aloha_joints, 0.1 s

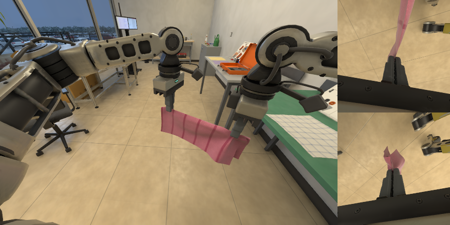R joints 109 31 -91 106 -72 94 1, 393 -86 197, 0 0 -100, -96 28 0, 2. L joints 104 33 -89 93 103 -98 -45, 455 129 197, 0 -1 -100, -96 28 0, 2. Torso joints 362. Base. Camera 122 27 430, 77 24 -59, 30 -95 0
[1.823, 0.581, -1.553, 1.630, 1.797, -1.710, -0.786, 0.02, 1.898, 0.541, -1.591, 1.845, -1.259, 1.639, 0.020, 0.02, 0.362, 0.000, 0.000, 0.000]

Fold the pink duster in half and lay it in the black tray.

[1.822, 0.579, -1.554, 1.624, 1.796, -1.711, -0.789, 0.00, 1.897, 0.540, -1.592, 1.840, -1.260, 1.640, 0.015, 0.01, 0.362, -0.028, 0.000, 0.026]
